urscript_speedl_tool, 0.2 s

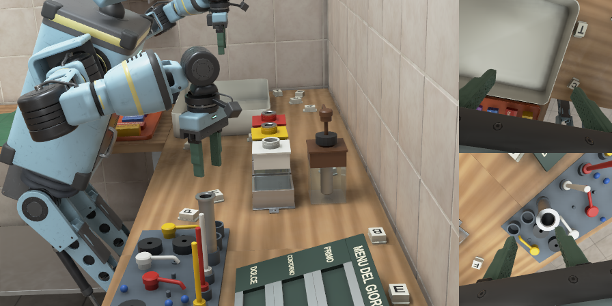R -73 464 1248, 0 100 1, -51 1 -86, 56. L -49 393 2197, 0 100 0, -4 0 -100, 110. Base. Camera 684, -2 33 94, 100 6 0

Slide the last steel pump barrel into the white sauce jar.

speedl(in_tool([0.019, 0.087, -0.004, 0.03, 0.00, 0.10]), a=5) # right
rq_move(125) # right
speedl(in_tool([0.000, 0.000, 0.000, 0.00, 0.00, 0.00]), a=5) # left
rq_move(0) # left
set_base([0.000, 0.000, 0.00])
